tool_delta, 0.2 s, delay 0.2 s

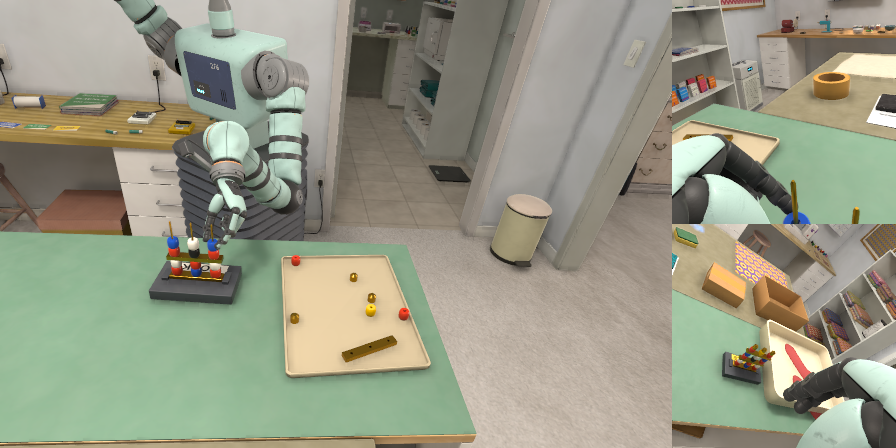R -503 62 917, 0 100 0, -56 0 -83, 81, tips 13 -10 103, 18 89 104, 3 90 105. L -185 422 589, -38 77 -52, -81 0 59, 9, tips 12 -24 105, 13 -55 106, 6 -37 54. Base. Camera 536, 5 53 85, 100 -9 0

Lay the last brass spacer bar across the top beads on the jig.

R500500500 L497500483500500500504t500502500i500497500m500500505 B500500500
